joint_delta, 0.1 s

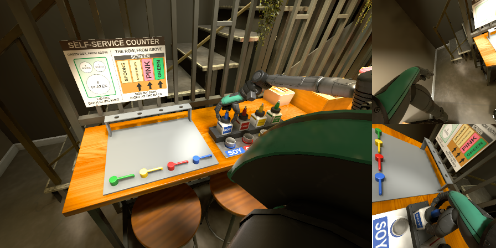R joints 62 101 -79 79 130 -49 -57, 362 -621 111, -1 0 -100, 95 30 -1, 46, tips 15 17 124, 24 77 125, 6 78 125, -10 40 66, -22 39 59. L joints 23 118 24 99 118 -92 19, 325 375 537, 0 0 -100, -100 0 0, 96, tips 15 12 123, 21 -106 124, 4 -106 125, -13 -107 122, -28 -104 102. Torso joints 399. Base. Head -45 36. Camera 66 -62 523, 57 -57 -59, -71 -71 1

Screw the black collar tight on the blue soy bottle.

R523435505386549352297491t500504500i499496500m500496500r500500500l501500500 L501499500500500499500500 B500500500
